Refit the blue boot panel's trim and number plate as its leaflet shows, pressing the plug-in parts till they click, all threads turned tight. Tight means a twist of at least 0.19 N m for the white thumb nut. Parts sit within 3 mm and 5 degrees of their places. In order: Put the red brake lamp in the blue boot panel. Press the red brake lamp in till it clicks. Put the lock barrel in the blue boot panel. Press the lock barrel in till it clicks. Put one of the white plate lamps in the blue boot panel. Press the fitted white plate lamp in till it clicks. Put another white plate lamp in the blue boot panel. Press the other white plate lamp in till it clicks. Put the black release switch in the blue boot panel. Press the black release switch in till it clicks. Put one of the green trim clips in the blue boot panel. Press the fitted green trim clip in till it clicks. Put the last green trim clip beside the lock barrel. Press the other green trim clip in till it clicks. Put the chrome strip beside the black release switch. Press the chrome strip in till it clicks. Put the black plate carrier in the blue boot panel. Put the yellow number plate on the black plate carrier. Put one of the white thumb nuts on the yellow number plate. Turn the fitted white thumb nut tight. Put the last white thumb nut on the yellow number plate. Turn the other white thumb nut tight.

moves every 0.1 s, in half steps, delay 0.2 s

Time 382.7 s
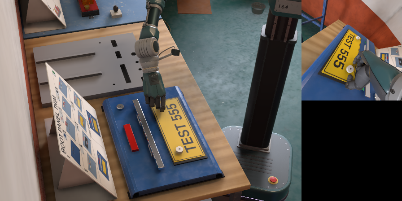C543 R515805564506600499517498401024t516520606i516574608m507544573r490540565l478539557e521730663

R502478501500596500500l501500501e593614511
R503480500502598501500
R504484498502584501500
R502490497502550501500
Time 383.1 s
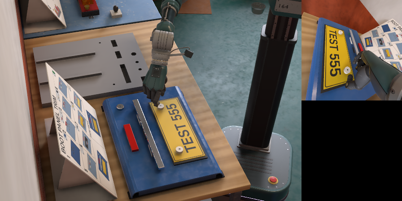C543 R516799564505600496461498408024t516520606i516574608m507544574r490540566l479539559e537748670

hold
R502500501502502501500
hold
hold
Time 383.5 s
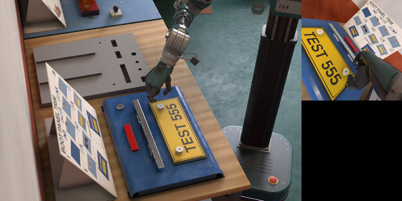C543 R515797564502600494429498430024t516520606i516574608m507544574r490540566l479539559e546760665

hold
hold
R503484500t500498500i499502499
R503468500t499492505i498507504
R504448501t499488512i499513513
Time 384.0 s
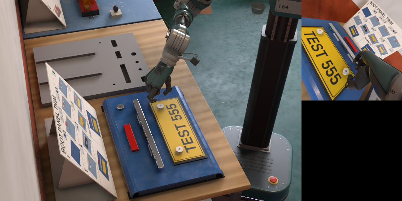C543 R516797564502600495429498430024t516520606i516574608m507544574r490540566l479539559e546760665

R509436501t499488515i499512515
R521424505t500493511
R537422510i500502504
R557430514
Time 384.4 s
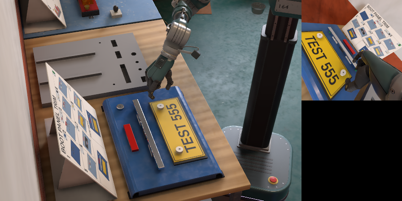C543 R516788564502600495429497430042t515508618i515587620m507544574r490540566l479539559e544758665

R569444518t500499500
R569460518t500498500
R551478512
R525492506
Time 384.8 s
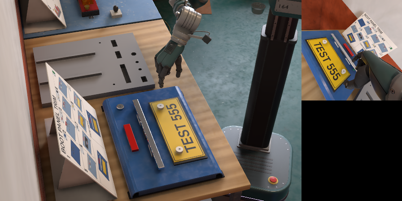C543 R528773567501600494429497430046t515506623i515589624m507544574r490540566l479539559e542757664

hold
hold
hold
hold
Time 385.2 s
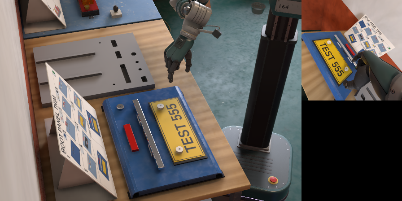C543 R532771568502600495429497430047t515504623i515589624m507544574r490540566l479539559e542757664

hold
hold
hold
hold
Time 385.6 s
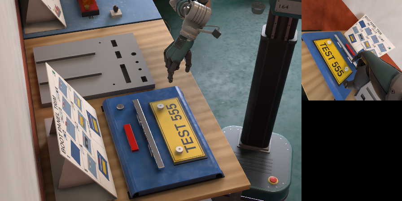C543 R532771568502600495429498430047t515504623i515589624m507544574r490540566l479539559e542757664

hold
hold
hold
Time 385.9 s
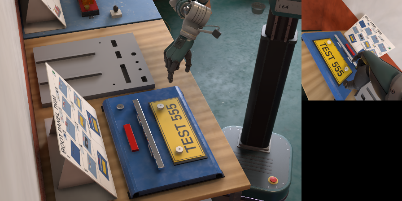C543 R532771568502600495429498430047t515504623i515589624m507544574r490540566l479539559e542757664

hold
hold
hold
R503500500
done
